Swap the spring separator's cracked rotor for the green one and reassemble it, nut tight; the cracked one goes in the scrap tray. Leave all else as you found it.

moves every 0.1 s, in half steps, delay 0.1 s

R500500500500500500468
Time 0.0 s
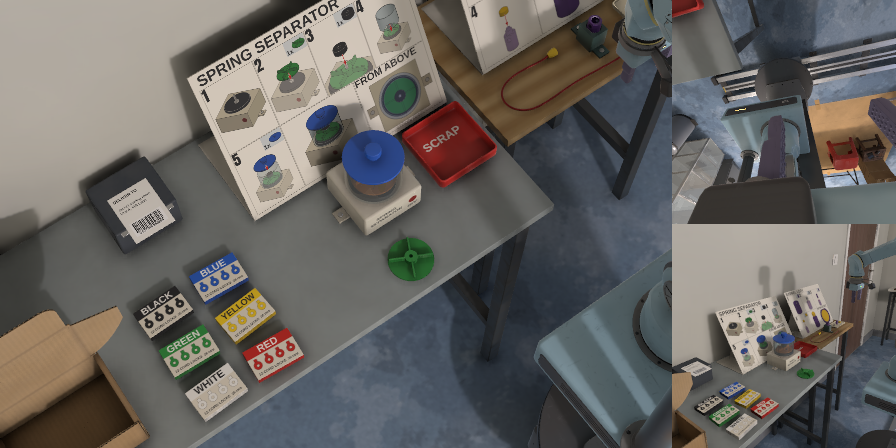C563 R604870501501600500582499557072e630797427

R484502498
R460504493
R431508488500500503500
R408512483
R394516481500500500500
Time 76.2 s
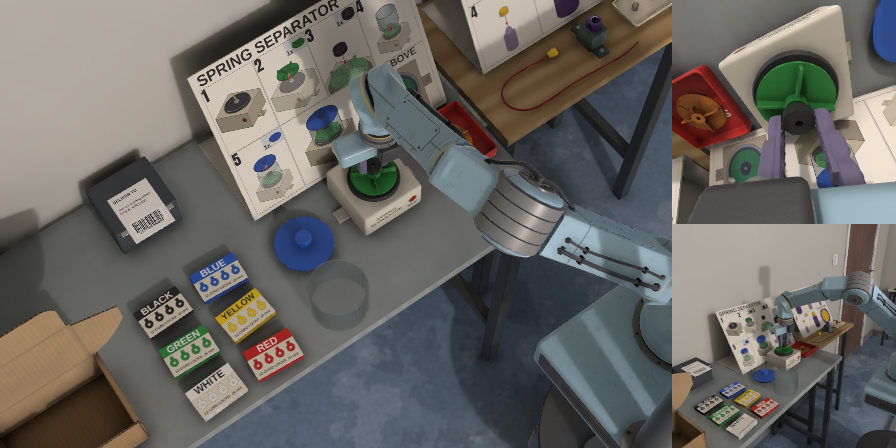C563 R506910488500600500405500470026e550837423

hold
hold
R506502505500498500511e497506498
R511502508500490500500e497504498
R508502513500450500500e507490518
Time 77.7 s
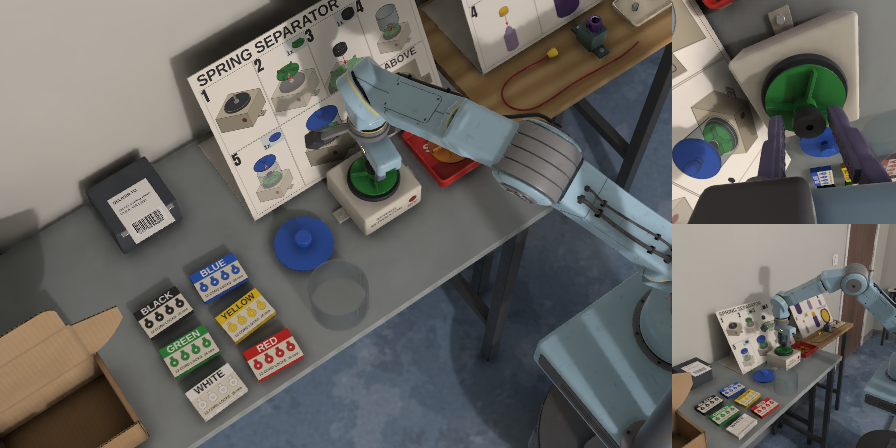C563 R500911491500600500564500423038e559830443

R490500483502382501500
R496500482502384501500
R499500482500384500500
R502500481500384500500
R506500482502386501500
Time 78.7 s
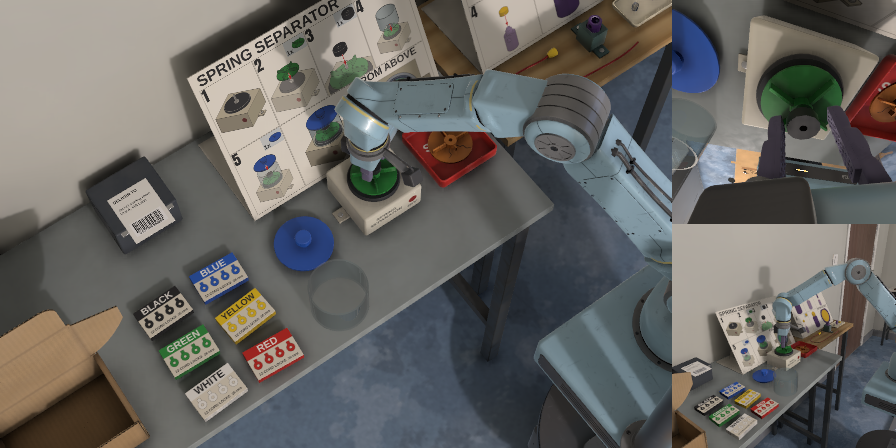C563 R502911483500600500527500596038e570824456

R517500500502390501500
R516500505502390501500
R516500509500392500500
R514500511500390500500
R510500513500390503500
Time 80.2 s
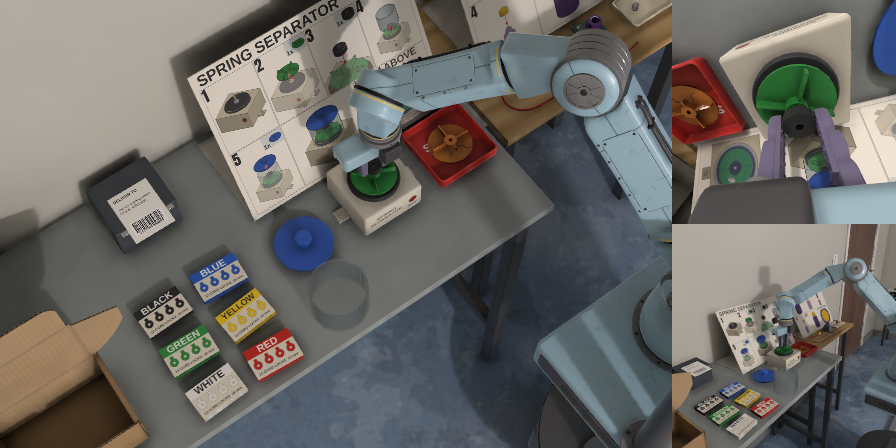C563 R506912489500600500413500450026e579827474

hold
R504500495498544499490
R504500491498588499500
R504502488498608499500
R501502488498608499500
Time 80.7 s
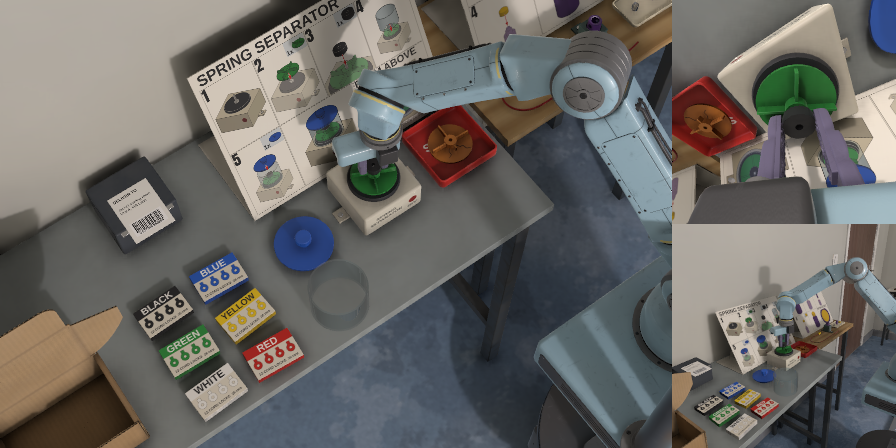C563 R506912488500600500401500489026e578825470

R498502489498606499500
R496502489500610497500
R493502492498610499500
R490502493498610499500
R488502496497610498500
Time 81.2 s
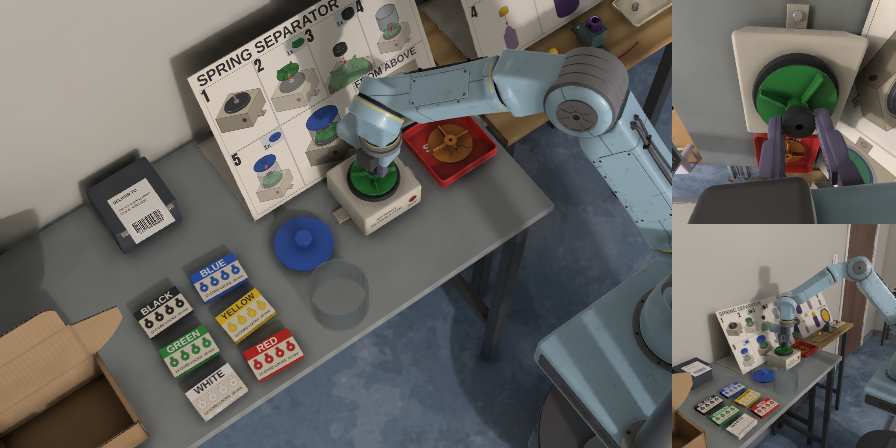C563 R505912484499600500439499579026e574823461

R487502498497610498500
R486502502498612499500
R486502505498614499500
R486502509498616499500
R488502513498616499500
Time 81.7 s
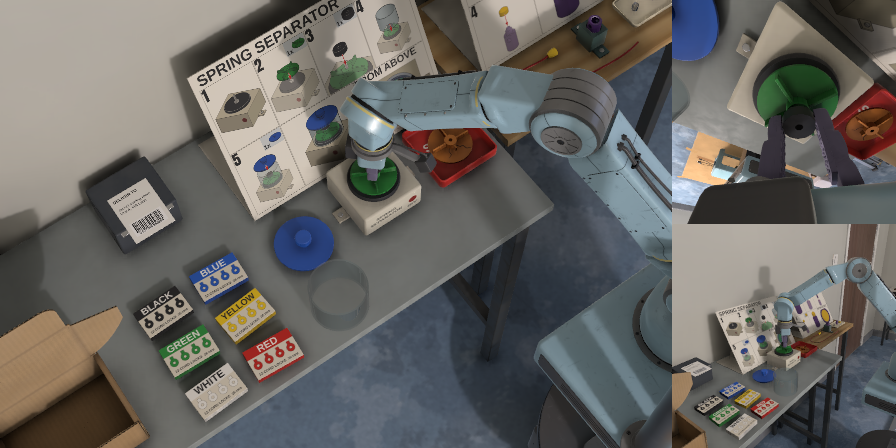C563 R502912484500600501537500593026e569824453

R489502514498618499500
R491502518497616500500
R496502519497614500500
R499502522498616499500
R502502521500618500500
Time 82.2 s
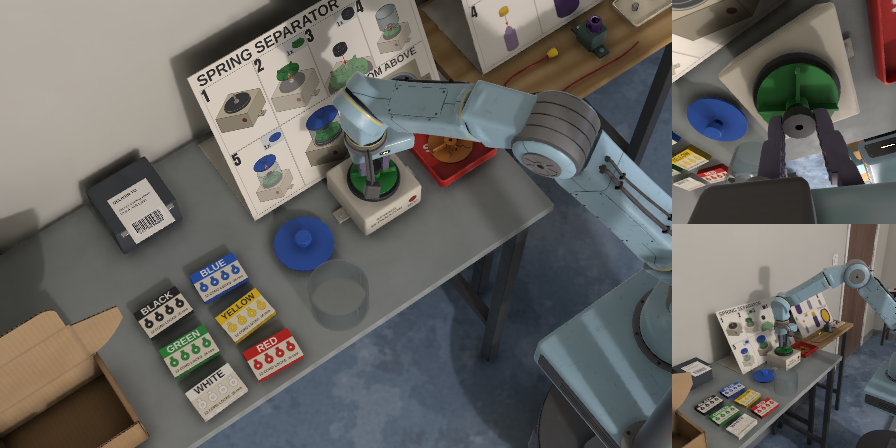C563 R500911486500600500599500510026e563827446

R504502521500616500500
R507502520498618499500
R510502520500616497500
R514502518500616497500
R516502515500616497500
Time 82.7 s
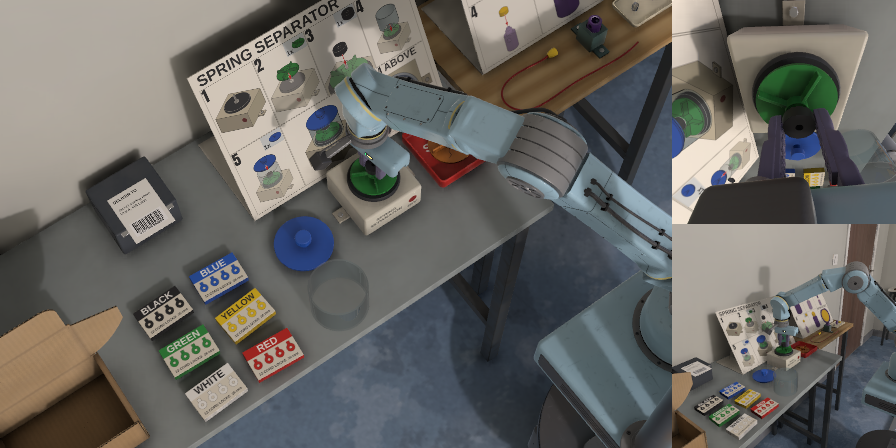C563 R501911489500600500554500416026e558830439

R516502512500614497500
R518502509500618497500
R518502506500616497500
R518502503500616497500
R514502501498616499500
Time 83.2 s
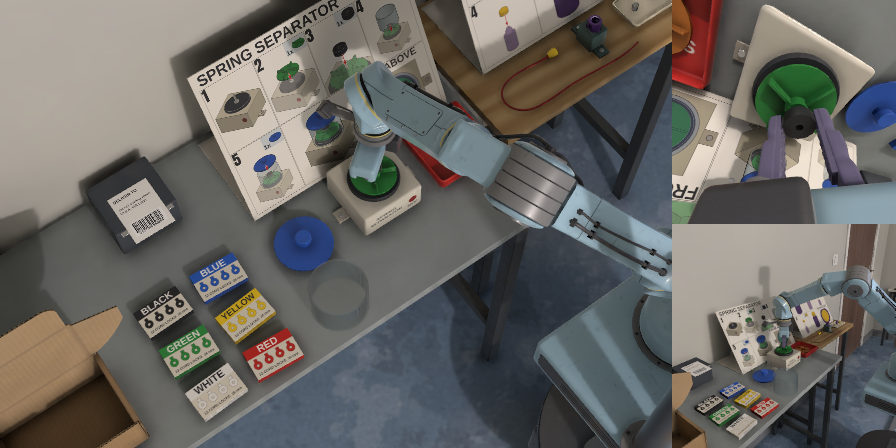C563 R504911489500600500451500413026e554833429

R513502500498616499500
R510502500500598497500
R508502503501552498500
R505502506501518498500
hold
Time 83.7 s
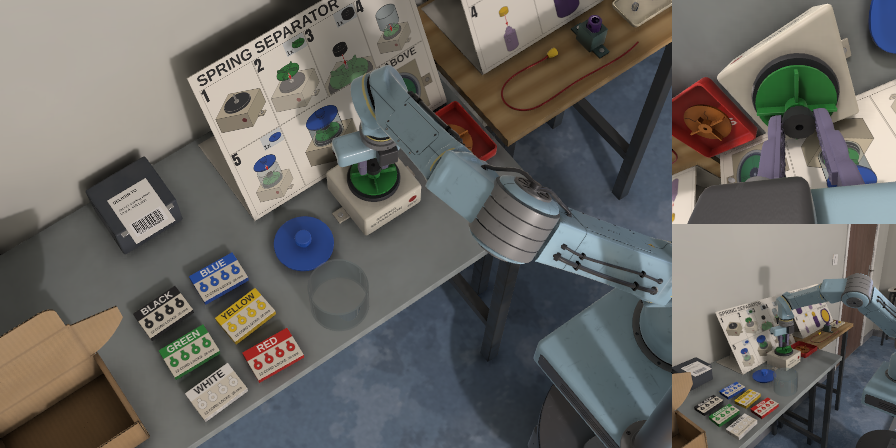C563 R506911487500600499404499471026e550838422

hold
R507502510501500498512e494508495
R510502513501492498500e494508495
R508502516503452500500e506492515
R498502513502408501500e519478534
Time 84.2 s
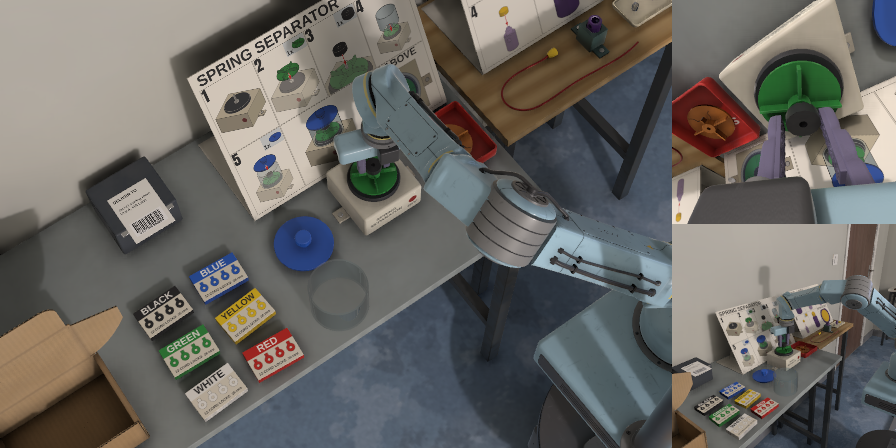C563 R507912489500600500406500466038e550838423

R490498513500388500500
R486498512500382500500
R482500507502382501500
R482500504502384501500
R481500498500386500500
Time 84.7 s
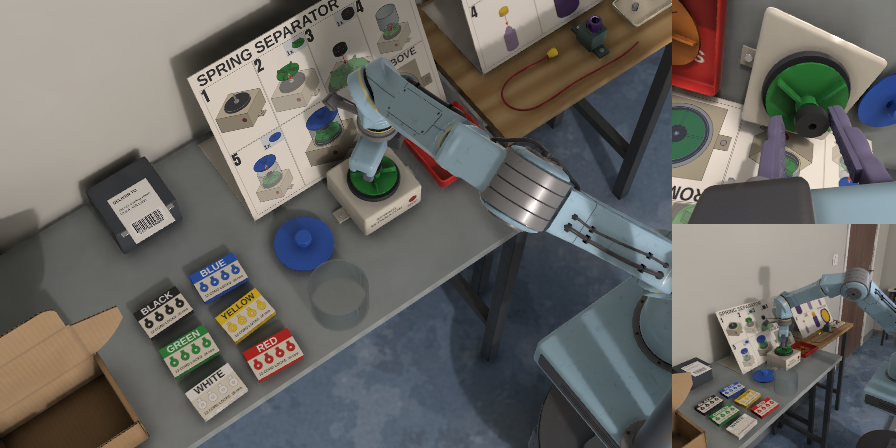C563 R504912492500600500483500401038e555833435

R481498496500384500500
R483500492502384501500
R486500489502386501500
R488500486500384500500
R490500483500384500500
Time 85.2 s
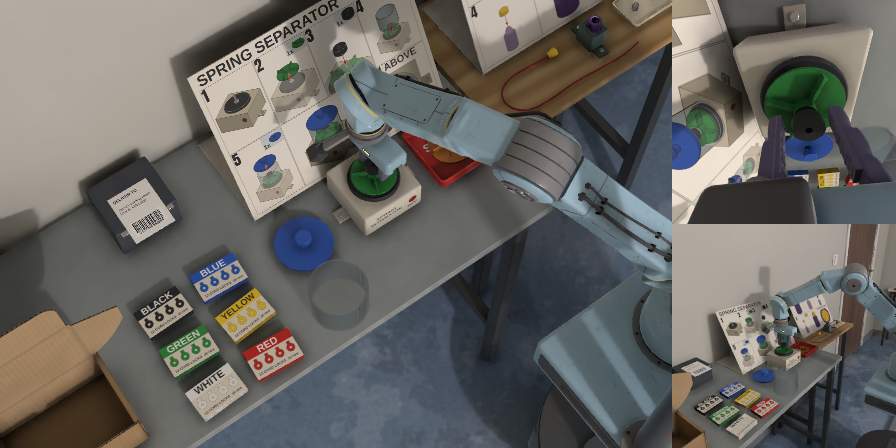C563 R500912490500600500579500439038e559830443

R496500482502386501500
R499500482502386501500
R502500481500384500500
R506500482500386500500
R509498484502384501500
